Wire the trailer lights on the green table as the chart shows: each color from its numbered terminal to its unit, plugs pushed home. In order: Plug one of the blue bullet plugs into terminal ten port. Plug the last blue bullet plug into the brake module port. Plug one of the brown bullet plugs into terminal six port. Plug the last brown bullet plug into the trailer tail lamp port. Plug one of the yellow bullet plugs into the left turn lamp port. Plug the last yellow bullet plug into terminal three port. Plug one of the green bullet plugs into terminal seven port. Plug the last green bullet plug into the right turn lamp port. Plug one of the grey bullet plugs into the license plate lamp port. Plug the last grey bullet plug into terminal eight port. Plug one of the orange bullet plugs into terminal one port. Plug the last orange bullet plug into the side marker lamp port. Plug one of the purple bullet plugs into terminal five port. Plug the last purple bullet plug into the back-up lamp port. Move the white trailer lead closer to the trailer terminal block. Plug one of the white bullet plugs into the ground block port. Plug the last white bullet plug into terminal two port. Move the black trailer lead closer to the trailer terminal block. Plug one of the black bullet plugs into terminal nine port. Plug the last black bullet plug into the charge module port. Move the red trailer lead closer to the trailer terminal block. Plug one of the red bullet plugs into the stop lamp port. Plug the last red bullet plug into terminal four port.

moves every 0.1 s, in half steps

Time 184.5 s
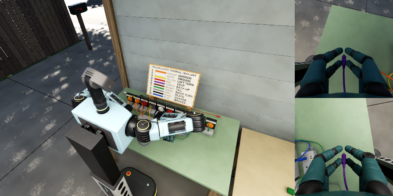C541 R523758418532593481439505421004t519490631i519510631m481512631r481488631e548668383 L414760475447581524532492594003t519510631i519490631m481488632r481512632e381683495

R548488501529506537500e504508346 L621476465485490455500m500517492
R547490499529506537500m500480490r500521490e491506359 L616480465484490453500r500482492
R546492501529506537500m500479490 L610484466484488453500
R546494501529506537500 L605488466484488453500r500482491
R545494505529510537500 L602490467485488455500m500518492r500481491
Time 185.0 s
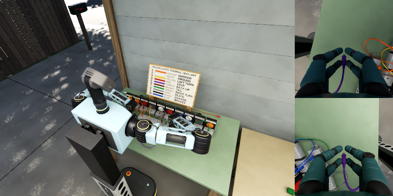C541 R532756419505600500434503425004t519490631i519510631m481512632r481488631e547668354 L438756468474596512522494597003t519510631i519490631m481488632r481512632e387682495

R547494512531514535500 L599492467485490455500m500518491e505524494
R549492525529520531500m500478490r500522490 L598494469487490453500
R551492536529526528500m500478489r500522489 L598496469487488453500m500519491
R551492549524532525500 L598496471487486453500r500480490
R552492560520538519500m500477489 L598494474485484455500
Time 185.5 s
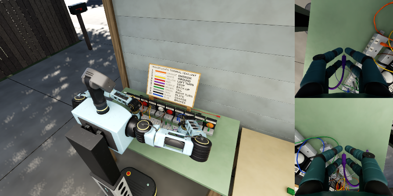C541 R542755426485597520422501437004t519490631i519510631m481512632r481489632e544668346 L459756462504600502513498599003t519510631i519490631m481488632r481512632e389687493

R549492570514542514500r500523489 L598494484487482456500
R546490576509546508500m500477488 L599492493488476457500m500520490
R541490580506548502500 L593492509492470462500r500480489
R538490583503548500500m500476488r500523488e517494568 L585490525494464469500r500479489
R536490583501548498500r500524488e515492577 L573490544496458479500
